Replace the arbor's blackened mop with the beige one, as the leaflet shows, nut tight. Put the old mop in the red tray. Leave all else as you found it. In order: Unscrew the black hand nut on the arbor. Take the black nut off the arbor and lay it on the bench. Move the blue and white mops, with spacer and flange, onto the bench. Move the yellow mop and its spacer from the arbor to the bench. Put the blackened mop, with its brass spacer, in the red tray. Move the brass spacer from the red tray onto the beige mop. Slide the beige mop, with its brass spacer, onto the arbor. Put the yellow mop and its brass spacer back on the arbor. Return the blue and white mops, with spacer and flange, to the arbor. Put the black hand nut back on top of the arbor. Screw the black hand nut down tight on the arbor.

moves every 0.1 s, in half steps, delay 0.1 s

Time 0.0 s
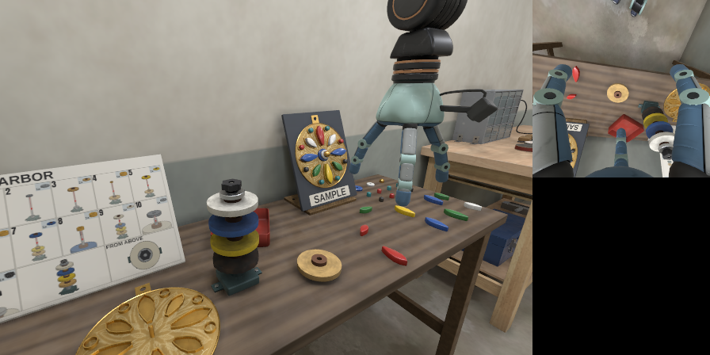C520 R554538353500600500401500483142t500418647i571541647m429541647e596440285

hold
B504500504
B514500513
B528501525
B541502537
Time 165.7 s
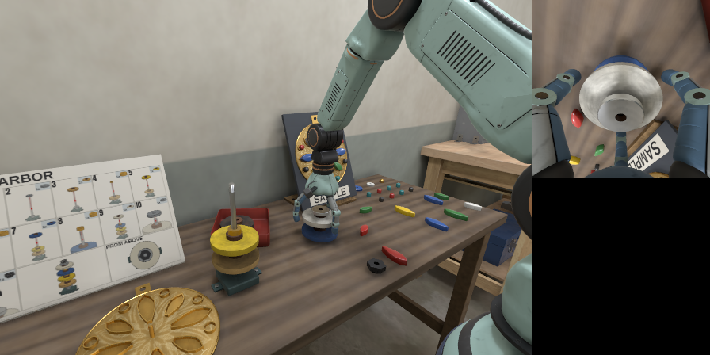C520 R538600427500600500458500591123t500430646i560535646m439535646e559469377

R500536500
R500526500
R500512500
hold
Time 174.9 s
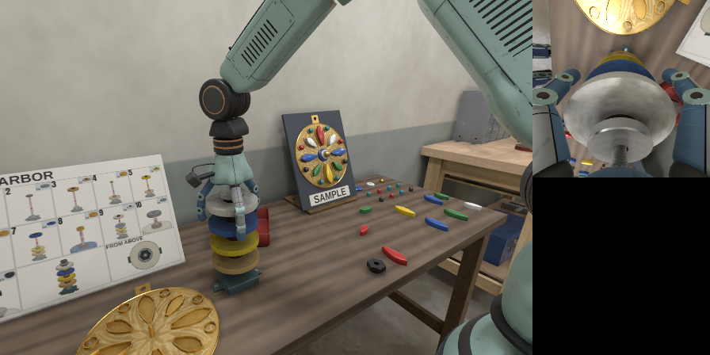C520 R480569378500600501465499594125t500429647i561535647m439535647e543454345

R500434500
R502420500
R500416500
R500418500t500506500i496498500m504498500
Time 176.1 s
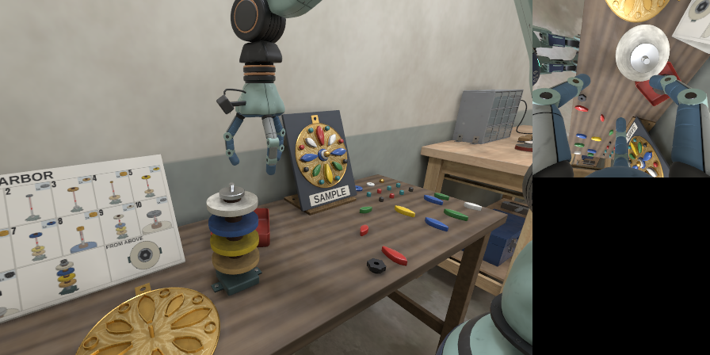C520 R499537380499600501464499593090t500444647i545526647m456525647e566441334

R603502511t500508500i491495500m509495500
R603502509500498498500t500511500i495497500m505497500
R601506509500496498500t500508500i499499500m501499500
R601512511500496498500t500504499i493496498m507496498
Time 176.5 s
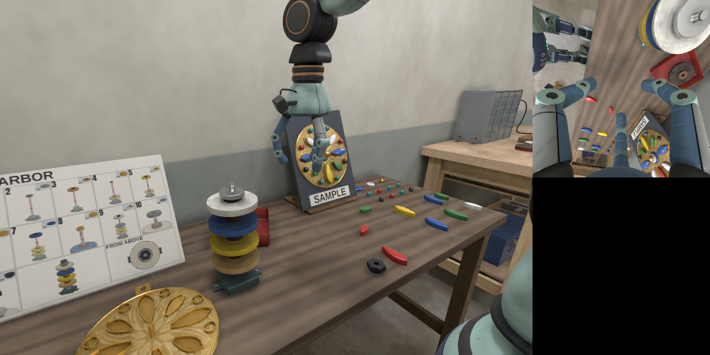C520 R521537382499600501462499592067t500454647i535520647m466520647e578437326

R597522511500496498500t500504500i498499500m502499500
R597532511500496498500t500505499i494497498m506497498
R591544509500496498500t500511498i489494497m511494497
R585556510500494498500t500501500i502501500m498501500
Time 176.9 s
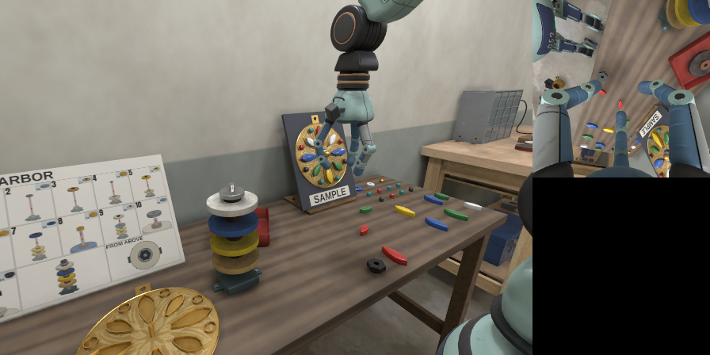C520 R546543385499600500458499591055t500462646i530517646m470517646e583436319

R571568508
R562580507500496498500
R550590507502494498500
R536594506502494498500
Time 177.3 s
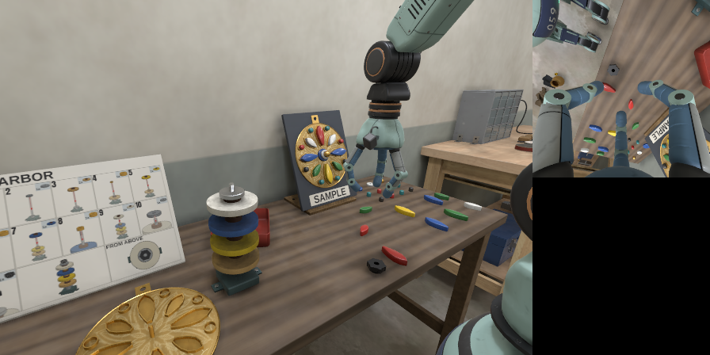C520 R561559386499600500455499589058t500463646i532518646m468518646e580437327

R524598503
R514600503500496498500
R508600502
R502592502502496500500
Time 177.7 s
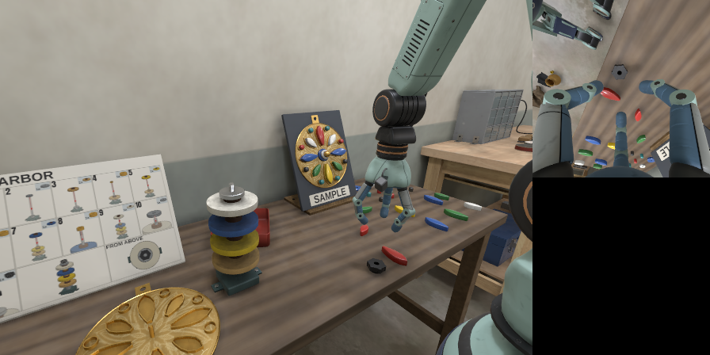C520 R566578387500600500452500588059t500462646i533519646m468519646e576442342

R500572500
R500548498
R500526498
R500508500
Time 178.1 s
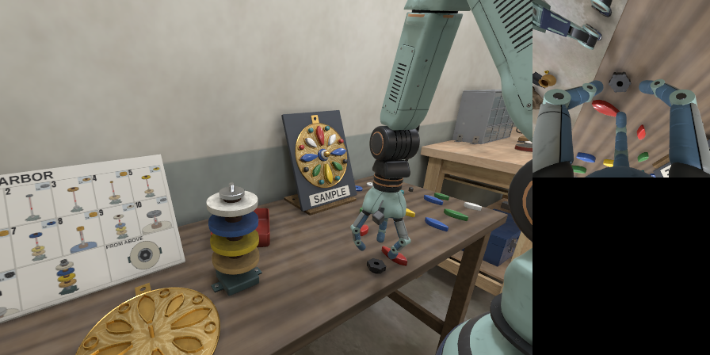C520 R566595387500600500450500587059t500462646i533519646m468519646e571450359

hold
R500500500
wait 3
R502518498500494500500
R502534498498490500500
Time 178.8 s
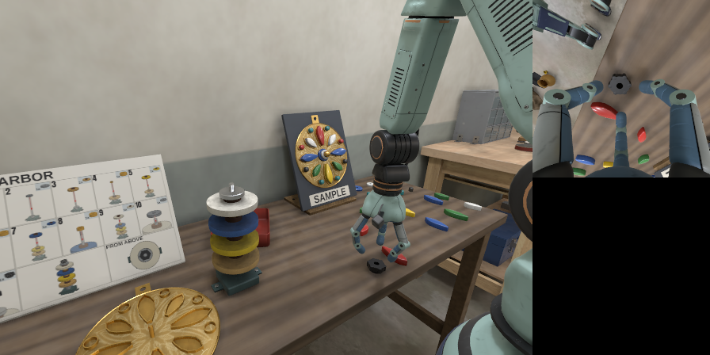C520 R566596387500600500450499587059t500462646i533519646m468519646e571450359

R502540500
R502538498500498500500
R500532498
R500524500
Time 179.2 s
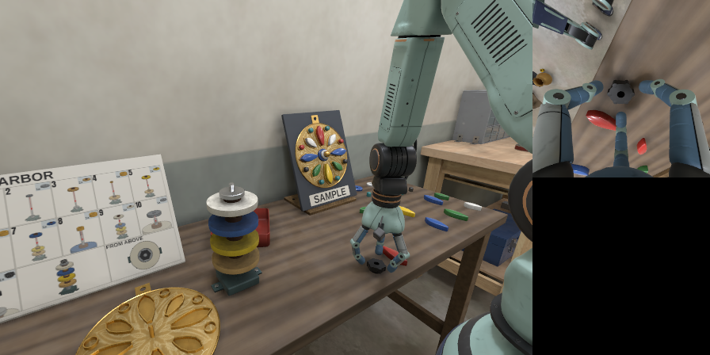C520 R567605386500600500446500584059t500462646i533519646m468519646e569457368

R500512500
hold
hold
Rt500506500i495497500m505497500
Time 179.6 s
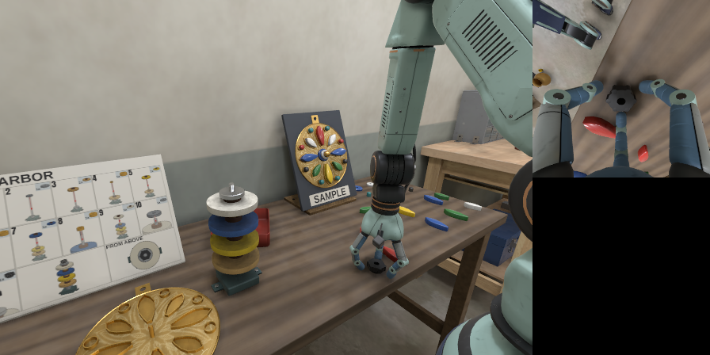C520 R566607386500600500446500584059t500462646i533519646m468519646e569459370

Rt500512500i490494500m510494500
Rt500512500m510494500
Rt500512500i490494500m510494500
Rt500503499i496498499m505497499
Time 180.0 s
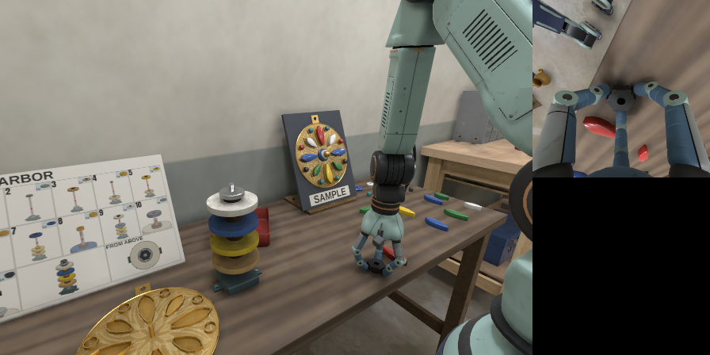C520 R566607386500600500446500584036t500475647i523513646m477513647e569459370

Rt500513494i484491492m517490492
Rt500522488i472484483m528484482
Rt500527485i468482478m533481477
R500496500t500521490i474485484m527484483
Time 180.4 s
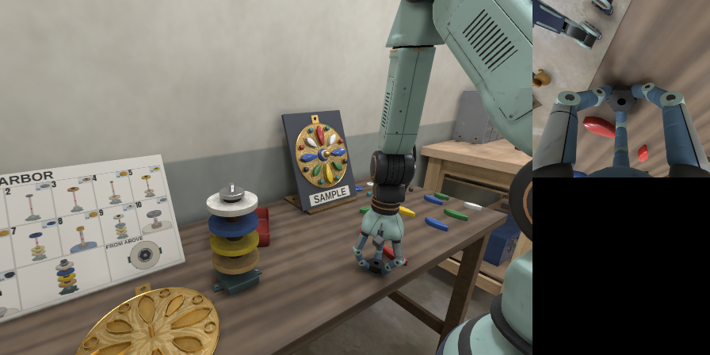C520 R566607386500600500446500584031t500477645i521512645m479512646e569459370

R500480500
R500462500
R500456500
R500460500
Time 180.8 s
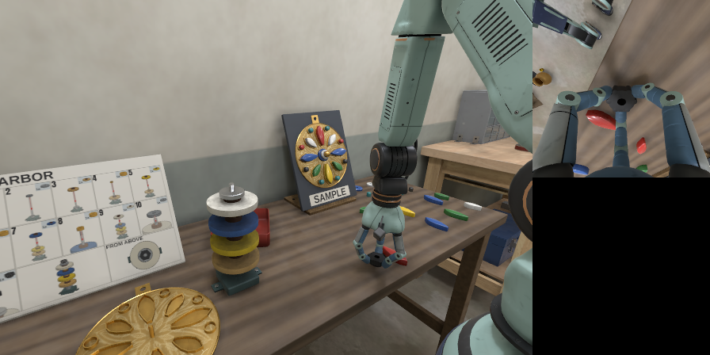C520 R566600386500600500446500584031t500477645i521512645m479512646e570453363

R500476500
hold
hold
hold
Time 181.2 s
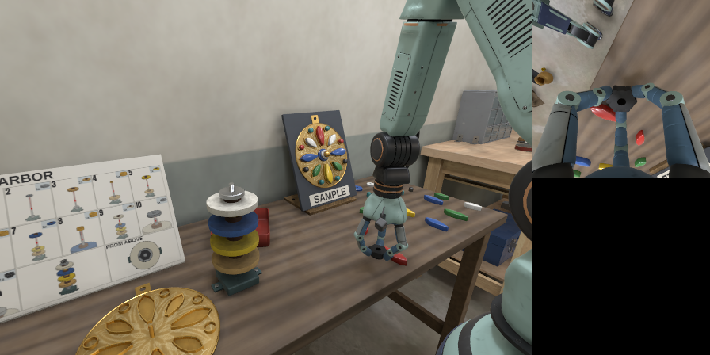C520 R566597386500600500446500584031t500477645i521512645m479512646e571451360

R500476500500484500500
R500448500500466500500
R500424498500450498500
R500406500500436498500t500524488i471483481m531483479
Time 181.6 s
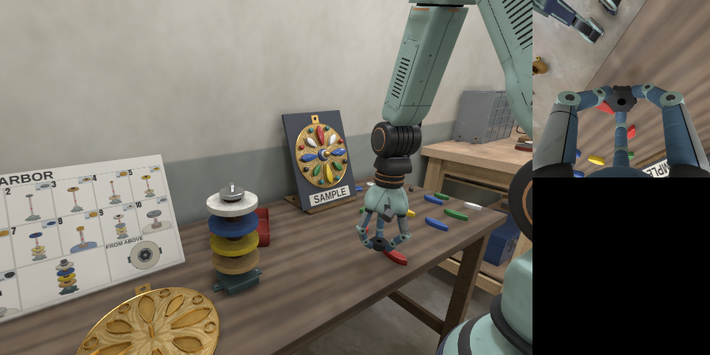C520 R566589386500600500432500574031t500477645i521512645m479512646e573448354

R500396500500430500500t500526485i467481477m534481475
R500396500498430500500t500529483i464480473m537479471
R492394500498424498500
R484396499498420498500m536479472
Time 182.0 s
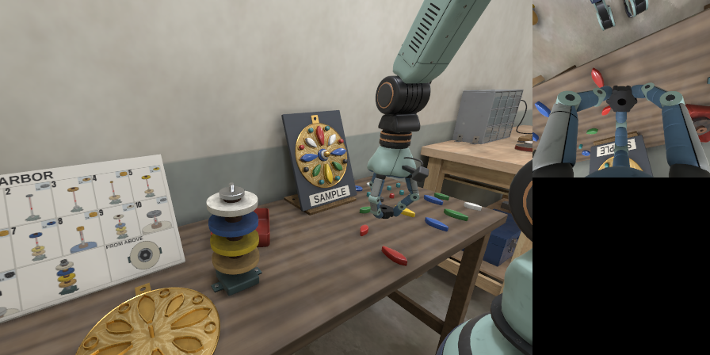C520 R566563386500600500402500521030t500478645i521512645m479512645e580437327

R470406498498418500500
R454412496498412500500
R434428494498408500500
R417444492498408500500
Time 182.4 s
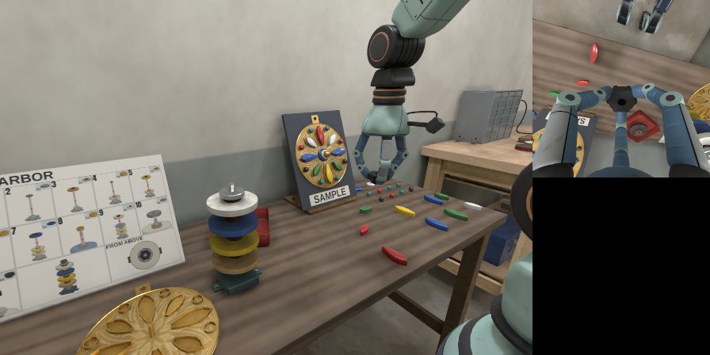C520 R556544385501600500410501457030t500478645i520512645m479512645e584436316

R407464493498414500500
R397480491498418502500
R393492490498424502500
R391498488498426502500
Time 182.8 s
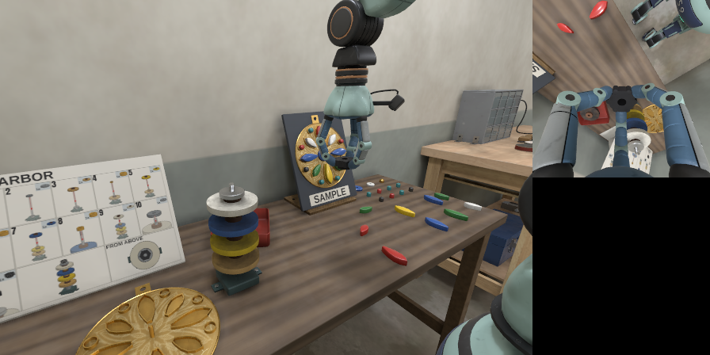C520 R535538383501600500452501412030t500478645i520512645m479512645e582436322

R389502488498428502500
R391502490500430502500
R391502490498430502500
R391502488498428502500
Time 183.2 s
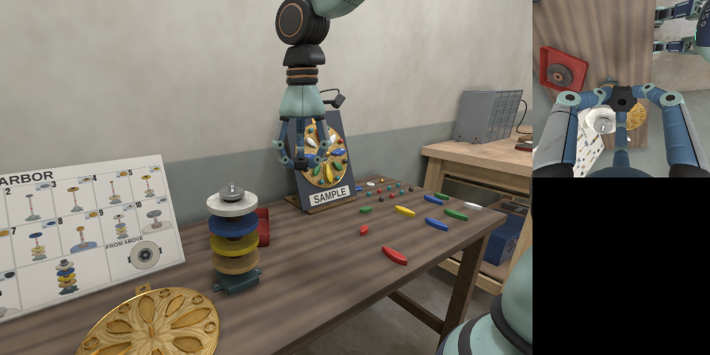C520 R514538381502600501498501400030t500478645i520512645m479512645e575438329

R389504488498428502500
R393504490498432502500
R401504489498436502500
R415504490500446504500
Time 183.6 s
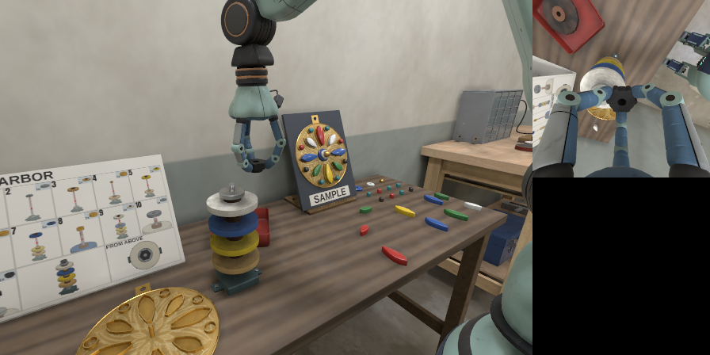C520 R488538378502600500555499416030t500478645i520512645m479512645e558444337

R444512495500464504500
R472520497500482502500
R490516499500492502500t500526486i467481476m535481475
R496506500t500520490i473484483m529485482
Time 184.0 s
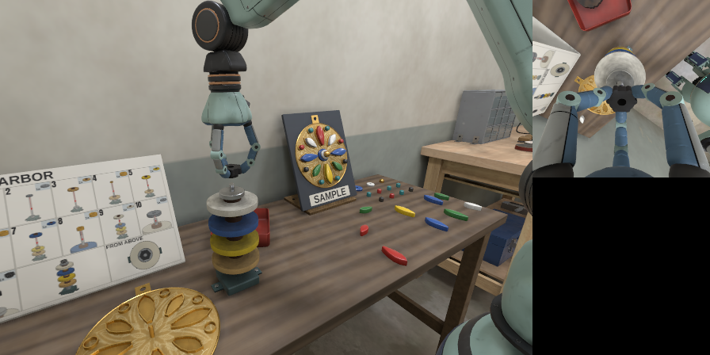C520 R480541377501600500569500428030t500478645i520512645m479512645e552447339

Rt500519491i474485484m528485483
hold
R500502500
hold
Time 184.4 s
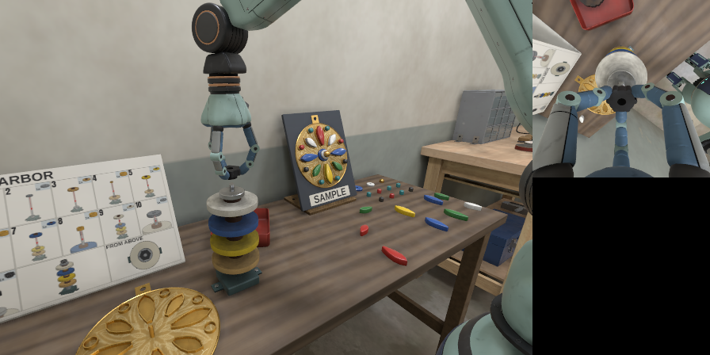C520 R480541377500600500569500428031t500477645i521511645m479512645e552447339

hold
hold
R500508502
R500518504498500500500
R500520502
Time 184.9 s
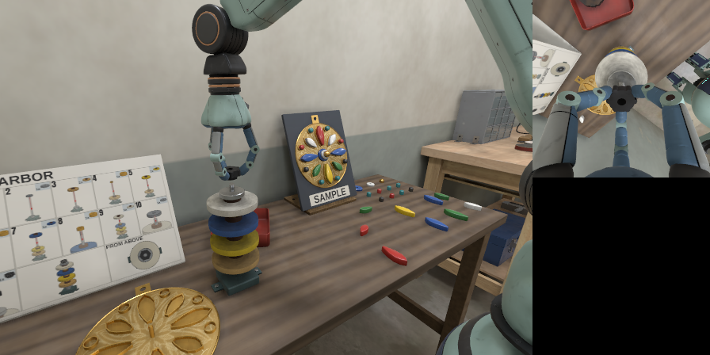C520 R480543378500600500569500428031t500477645i521511645m479512645e551448340

R500516502
R500516500
R500518500
hold
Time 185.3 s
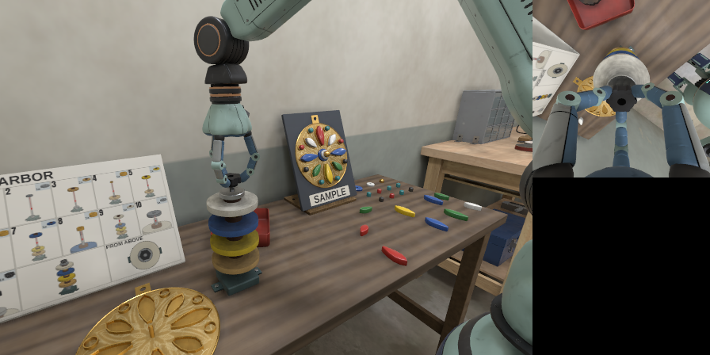C520 R480547378500600499569500428031t500477645i521511645m479512645e550449341

Rt500521489i471485482m529484481
Rt500524487i468483478m532482477
Rt500527485i465481475m535480474
R500502498500508500500t500529484i463481473m536479472
R500502498500550500500
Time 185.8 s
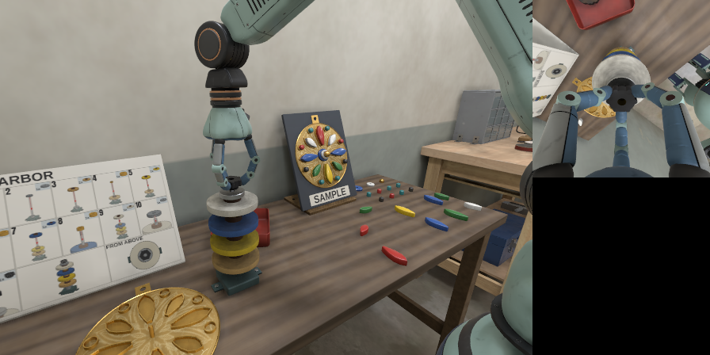C520 R480547378500600500569500428030t500478645i521511645m480512645e550449341

R500502500500592500500
R500502498500612500500
R498502498500616500500
R498502498500616500500
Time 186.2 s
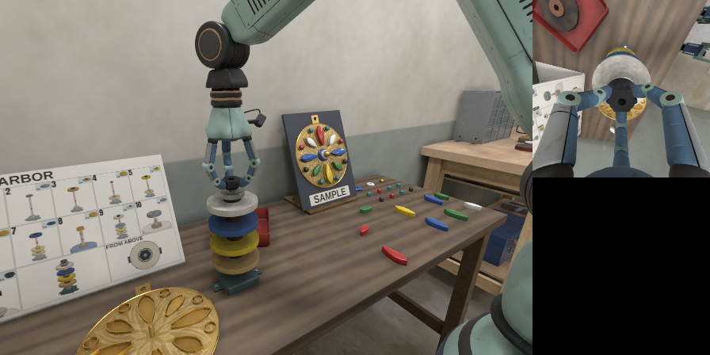C520 R480548378500600500507500400030t500478645i521511645m480512645e550449340

R498502498500618500500
R498502498500616500500
R498502498500616500500
R496502498500618500500
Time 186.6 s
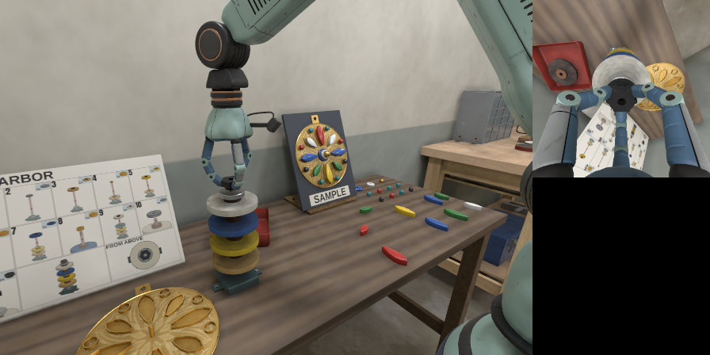C520 R480548378500600500436500423030t500478645i521511645m480512645e550449340

R496502500500616500500
R496502500500616500500
R496502500500616500500
R496502500500616500500
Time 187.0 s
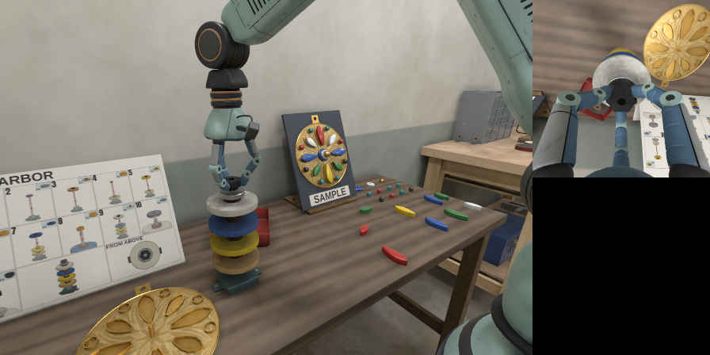C520 R480548378500600500401500512030t500478645i521511645m479512645e550449340

R496502500500618500500
R496502502500618500500
R498502502500616500500
R498502502502618500500
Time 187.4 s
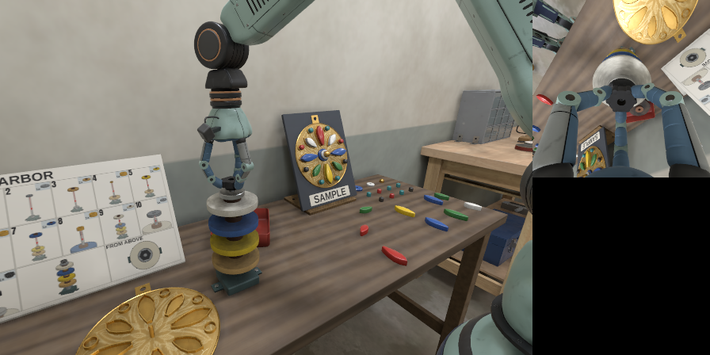C520 R480548378501600499446501584030t500478645i520511645m479511645e550449341

R498502502502618500500
R498502502500616500500
R498502502500618500500
R498502502502616500500
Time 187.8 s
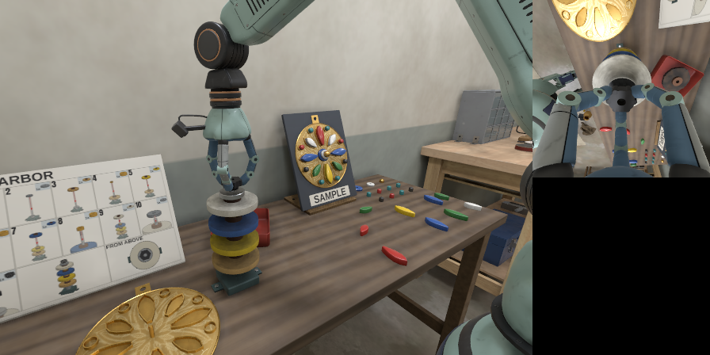C520 R480548378500600499531501595030t500478645i520512645m479511645e550449341

R500502502502616500500
R500502502500616500500
R500502500500616500500
R500502500500616500500
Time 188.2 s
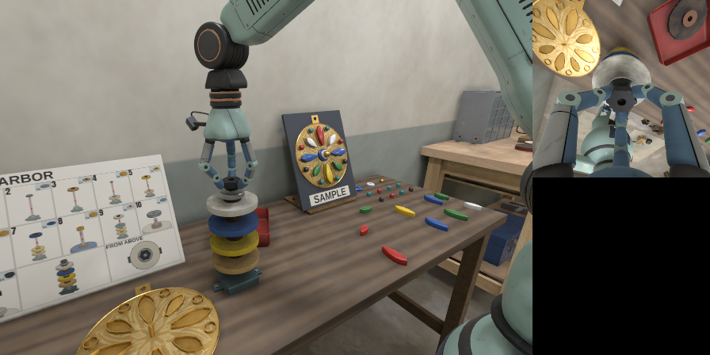C520 R480548378500600499593500536030t500478645i520512645m479512645e550449341

R500502500500608500500
R500502500500566500500
R500502500500522500500
hold
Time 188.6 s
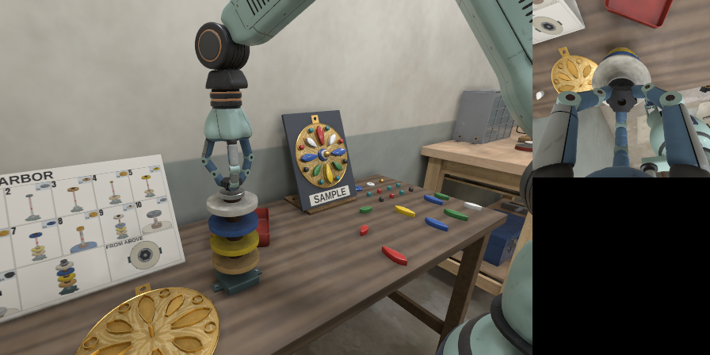C520 R480548378500600500597500474030t500478645i520512645m479512645e550449341

hold
Rt500522489i471485482m530484481
Rt500508497i489494495m511494495
Rt500499500i501500500m499500500
Rt500497500i502501500m498501500
Rt500495500i504502500m496502500
Rt500491500i507504500m493504500
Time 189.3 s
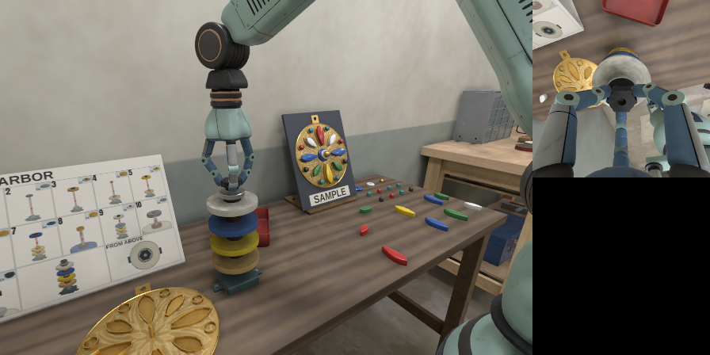C520 R480548378500600500596500474036t500475645i523513645m477513646e550449341

Rt500491501i507505501m493504501
Rt500495501i505503501m496503501
R500500500500492500500t500498501i502501501
R500500500500452500500
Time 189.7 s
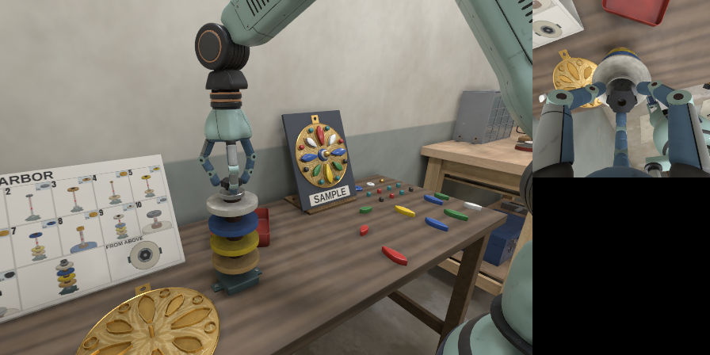C520 R480548378500600499597500476052t500466646i530517646m471517646e550449341

R500500498500408500500
R500500498500388500500
R500500500500388500500
R500500500500388500500
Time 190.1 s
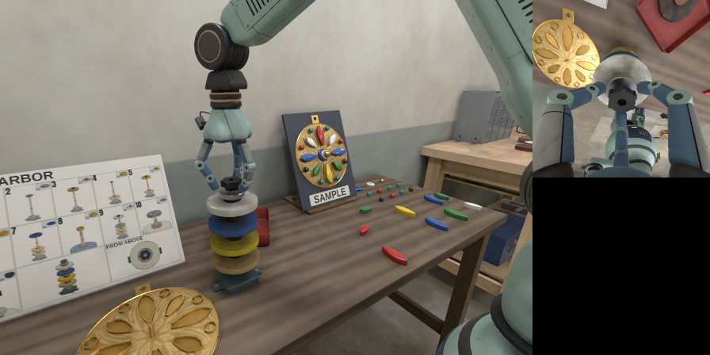C520 R480548378500600500586500551052t500466647i530517647m471517647e550449341

R500500500500388500500
R500498500500386500500
R500498500500386500500
R500500500500386500500
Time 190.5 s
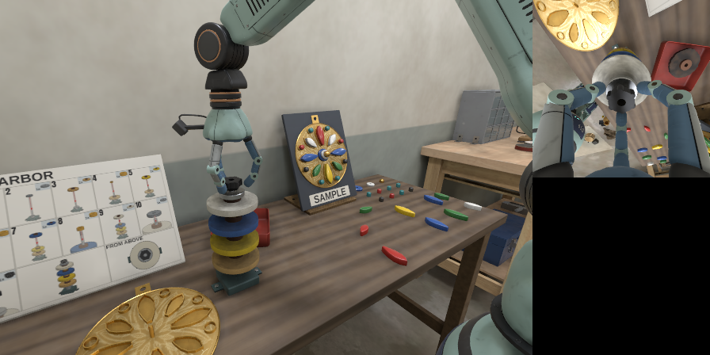C520 R480548378500600500516500599052t500466647i530517647m471517647e550449340

R500500500498386500500
R500500500498386500500
R500500500500386500500
R500500500500388500500
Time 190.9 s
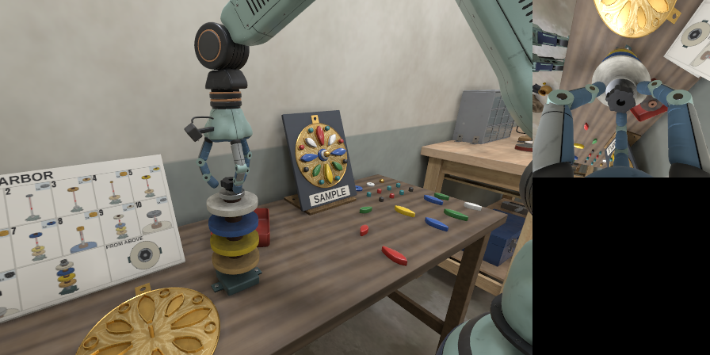C520 R480548378500600500444500583052t500466647i530517647m471517647e550449341

R500500500500386500500
R500500500500386500500
R500500500500386500500
R500500500500384500500
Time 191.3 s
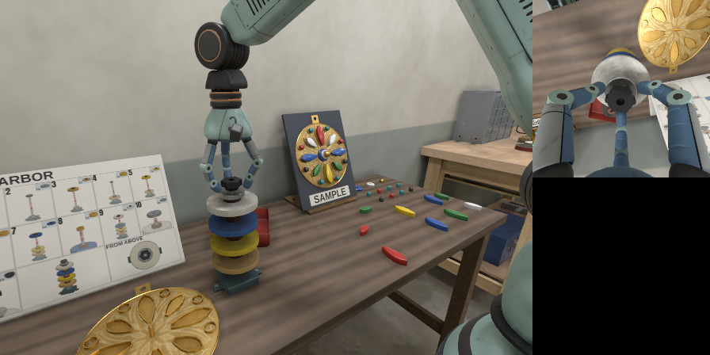C520 R480548378500600500400500499052t500466647i530517647m471517647e550449340

R500500500500386500500
R500500500500388500500
R500500500500388500500
R500500500500386500500
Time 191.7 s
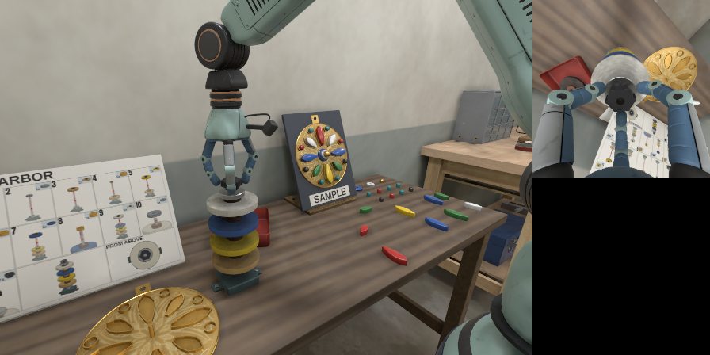C520 R480548378500600500436500423052t500466647i530517647m471517647e550449340

R500500500500386500500
R500500500500384500500
R500500500500392500500
R500500500500434500500
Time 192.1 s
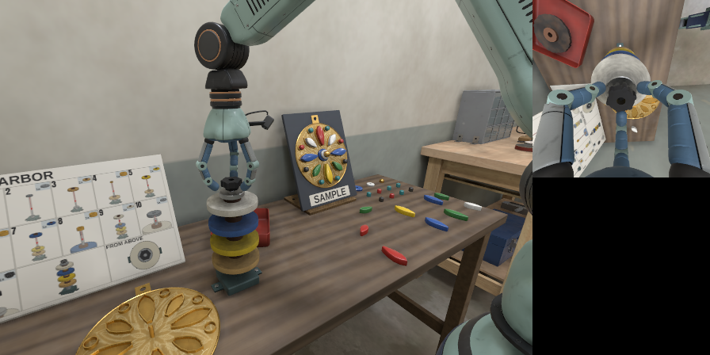C520 R480548378500600499507499400052t500466647i530517647m471517647e550449341

R500500500500478500500
hold
hold
Rt500506500i495497500m505497500
Rt500512500i490494500m510494500
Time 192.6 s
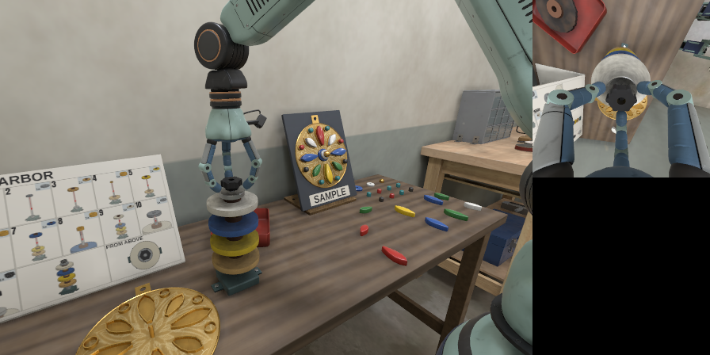C520 R480548378500600499526499403052t500466647i530517647m471517647e550449341

Rt500512500i489494500m510494500
Rt500504499i495497499m505497499
Rt500513493i483490491m516490491
Rt500525486i470483479m529483480
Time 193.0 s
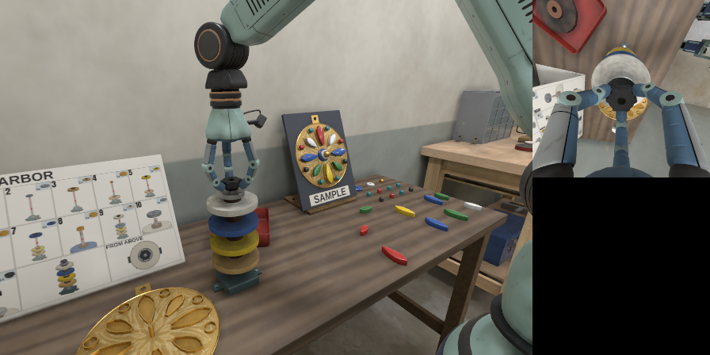C520 R480548378500600499526499403034t500475647i522513647m478513647e550449341

R500498500500508500500t500527486i468482478m531482479
R500498500500548500500t500522490i474485484m525485485
R500498500502592500500i474485484
R500496500502610500500t500523488i472484482m526483483
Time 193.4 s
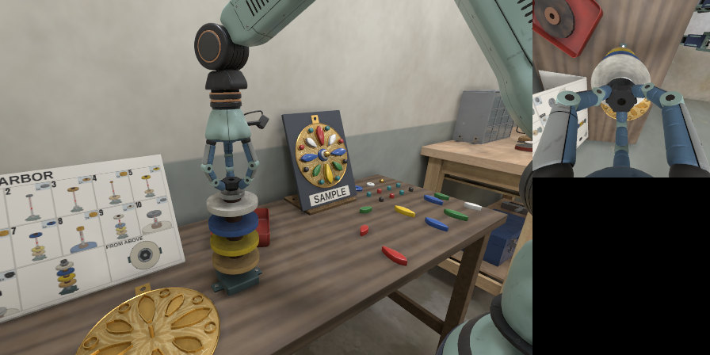C520 R480548378500600499510499401031t500476646i521512646m481512645e550449341

R500498500500612500500t500526486i468482478m529481479
R500498500500614500500t500529483i465480474m533480475
R500498498500616500500t500530482i464480472m534479473
R500496498500614500500
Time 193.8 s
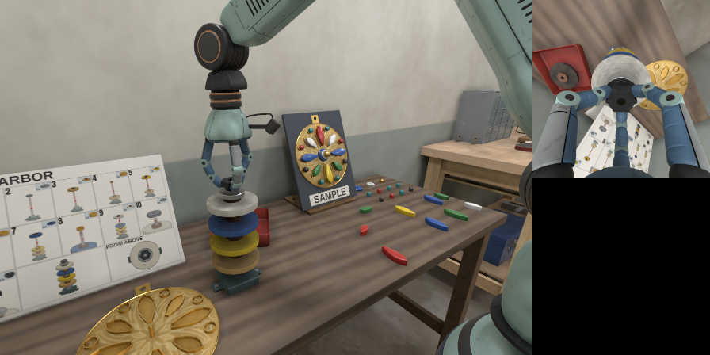C520 R480548378500600500431500427031t500476645i521511645m481512645e550449341

R500496498500612500500
R500496498500612500500
R500496498500612500500
R500496498500616500500
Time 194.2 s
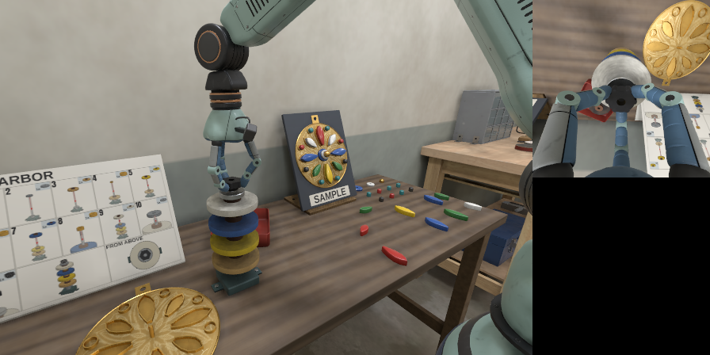C520 R480548378500600500401501516030t500477645i520512645m480512645e550449341

R498496498500614500500
R498496498500614500500
R498496498502616500500
R498496498502616500500i466479473m534478473
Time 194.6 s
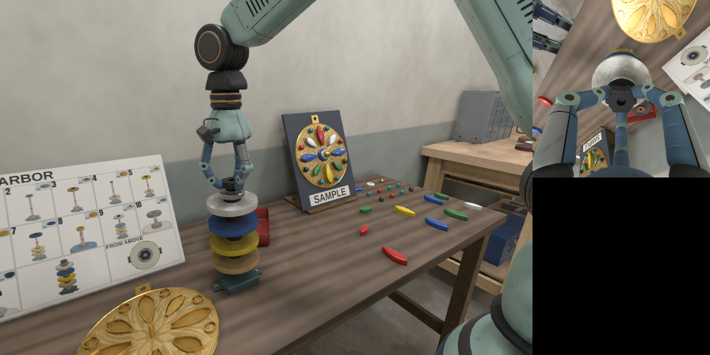C520 R480548378501600499449501586030t500477645i520512645m480512645e550449341

R498496498500616502500
R498496500500614502500
R498496500500612500500
R498496498500614500500
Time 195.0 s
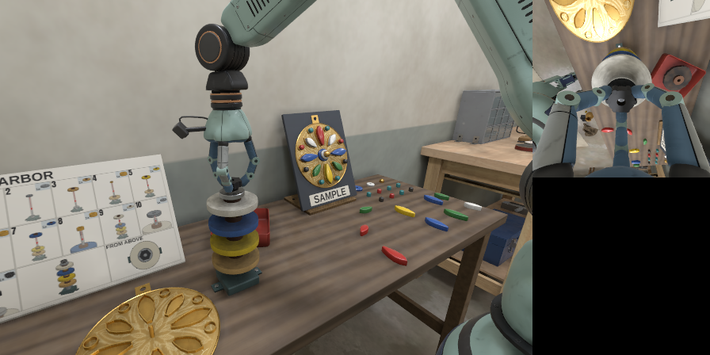C520 R480549378500600500533500594030t500477645i520512645m480512645e550449341

R498496500500616500500
R498496500502614500500
R498496500502614500500
R498496500500614500500
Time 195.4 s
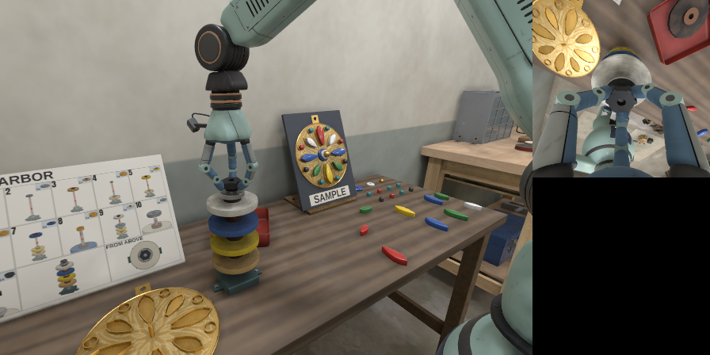C520 R480549378501600500589500545030t500477645i520512645m480512645e550449341

R498496500500606500500
R498496500502566500500
R500496500502522500500
R500496500500504500500
